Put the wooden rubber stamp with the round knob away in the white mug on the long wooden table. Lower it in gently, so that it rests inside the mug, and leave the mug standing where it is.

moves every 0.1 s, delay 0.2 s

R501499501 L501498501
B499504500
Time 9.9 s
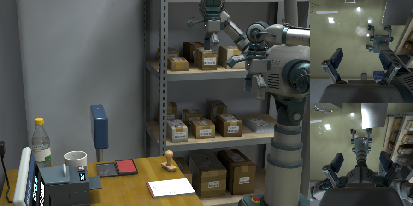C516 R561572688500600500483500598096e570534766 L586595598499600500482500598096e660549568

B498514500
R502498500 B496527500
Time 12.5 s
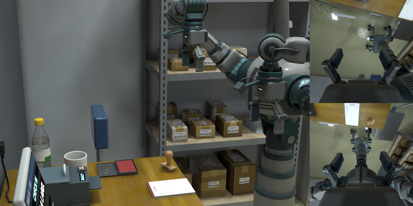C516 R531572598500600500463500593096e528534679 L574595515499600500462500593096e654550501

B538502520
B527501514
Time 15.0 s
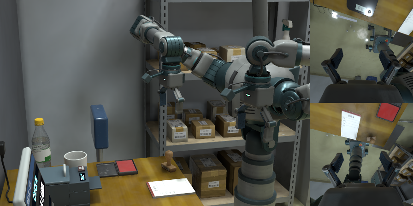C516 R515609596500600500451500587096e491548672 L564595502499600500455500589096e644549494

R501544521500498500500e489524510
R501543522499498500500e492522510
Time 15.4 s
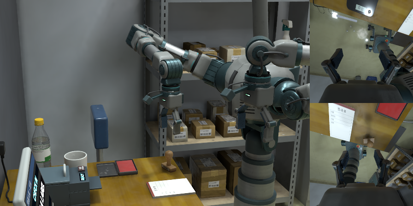C516 R515630604500600500448500585070e486557676 L564595502499600500455500589096e644549494

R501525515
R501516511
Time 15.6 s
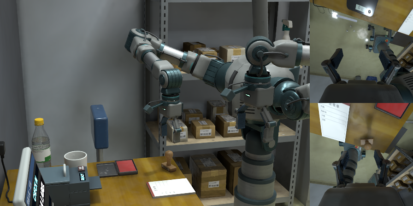C516 R515637608500600500447500585070e485562679 L564595502499600500455500589096e644549494

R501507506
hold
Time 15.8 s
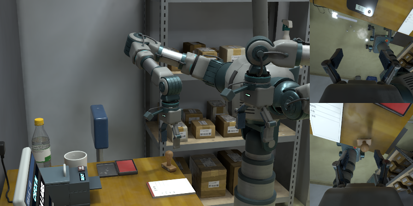C516 R515645612500600500446500584070e484566681 L564595502499600500455500589096e644549494

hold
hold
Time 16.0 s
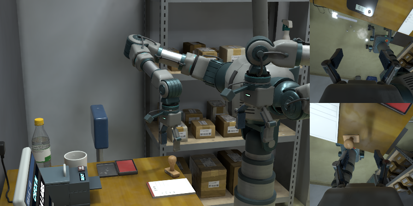C516 R516647613500600500446500584070e483567682 L564595502499600500455500589096e644550494

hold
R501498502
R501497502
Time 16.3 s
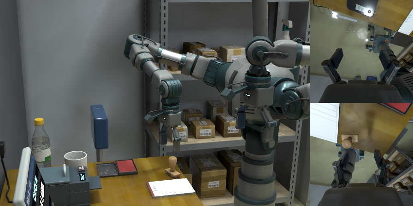C516 R515647613500600500446500584070e483567681 L564595502499600500455500589096e644550494

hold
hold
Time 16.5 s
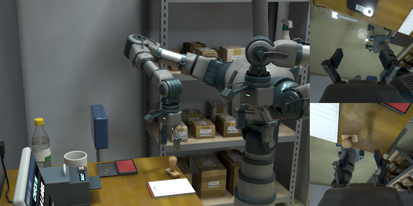C516 R516647613500600500446500584070e483567682 L564595502499600500455500589096e644550494

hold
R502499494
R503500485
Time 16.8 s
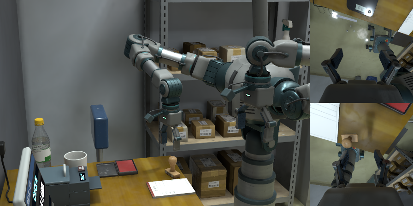C516 R516647613500600500446500584070e483567682 L564595502499600500455500589096e644550494

R504503477500501500500e498499469
R506507473
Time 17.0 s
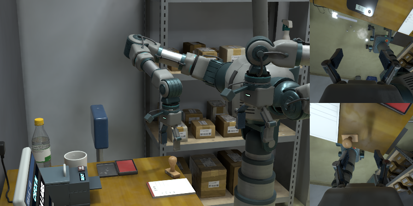C516 R516647612500600500446500584070e483567680 L564595502499600500455500589096e644550494

R505513481499501500500
R502517492499501500488
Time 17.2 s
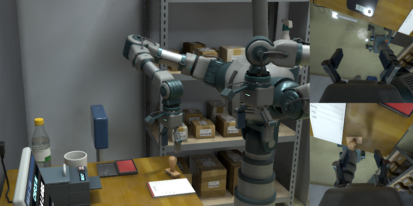C516 R516648607500600500446500584070e483566674 L564595502499600500455500589096e644549494

R500515499
R501510501
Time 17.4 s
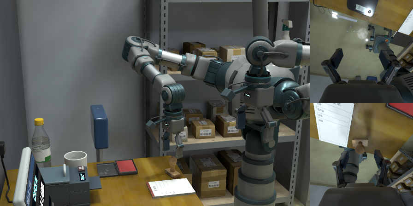C516 R518651602500600501447500585070e482568668 L564595502499600500455500589096e644549494

R501505502
hold
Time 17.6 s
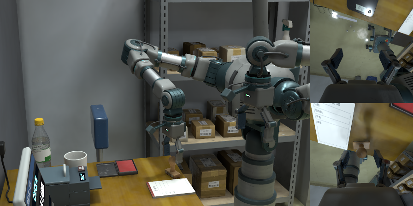C516 R517654601500600501447500585068e481570666 L564595502499600500455500589096e644549494

hold
R501498501500500500466
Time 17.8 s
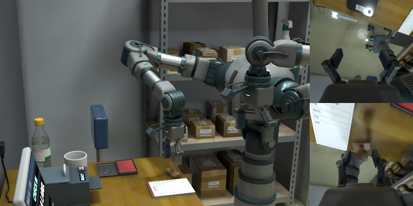C516 R518656601500600500447500585058e481571666 L564595502499600500455500589096e644549494

hold
R500499501
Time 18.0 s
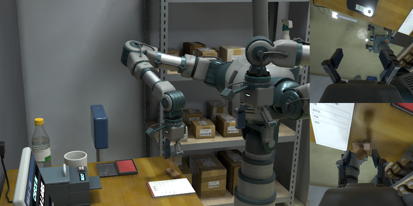C516 R517656602500600500447500585058e481571666 L564595502499600500455500589096e644549494

hold
hold
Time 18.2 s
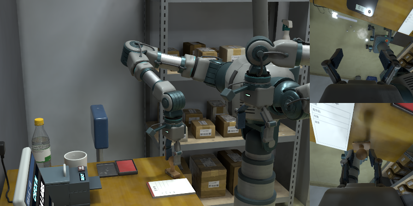C516 R518656602500600500447500585033e481571666 L564595502499600500455500589096e644549494

hold
R500490501
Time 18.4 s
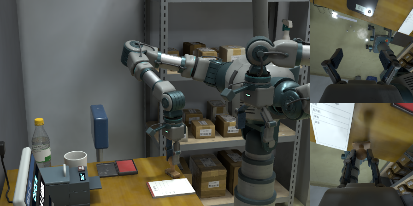C516 R517656602500600500447500585030e481571666 L564595502499600500455500589096e644549494

R500479501500501501490
R501465501e506478506
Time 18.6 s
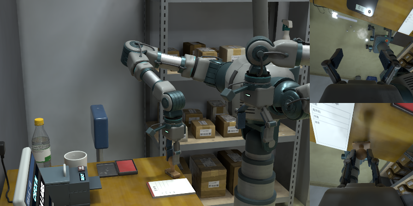C516 R518656602500600500447500585030e481571666 L564595502499600500455500589096e644549494

R500456501e507475511
R496450501500501500500e509476513
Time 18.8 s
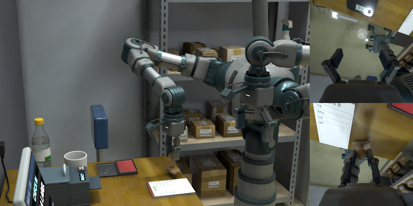C516 R517650602500600500448500585030e482569667 L564595502499600500455500589096e644549494

R490451500e508480515
R476462499500502499500e505490516
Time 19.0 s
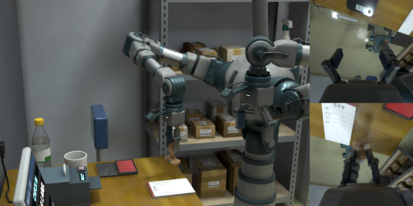C516 R517640602499600500448500585030e484563669 L564595502499600500455500589096e644549494

R461475497e502498514
R452487496500502500500
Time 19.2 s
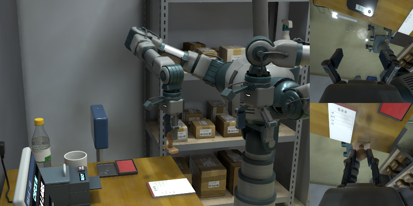C516 R514630601500600500449500586030e485558673 L564595502499600500455500589096e644549494

R449496497500502501500
R448500497500502501500
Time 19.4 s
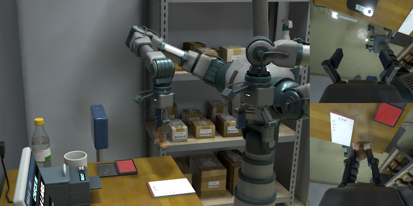C516 R505626600501600500450501587030e486558677 L564595502499600500455500589096e644549494

R448500496500502501500
R448500496500503501500e497506493
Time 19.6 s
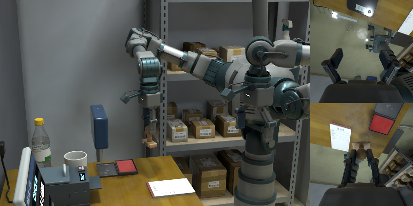C516 R494625599501600500451501587030e485560678 L564595502499600500455500589096e644549494

R448501496
R448500496500502502500
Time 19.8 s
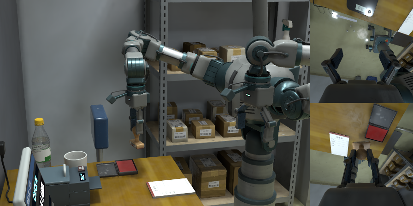C516 R482625598501600500453501588030e484562678 L564595502499600500455500589096e644549494

R448501497500502502500
R448501497500502502500
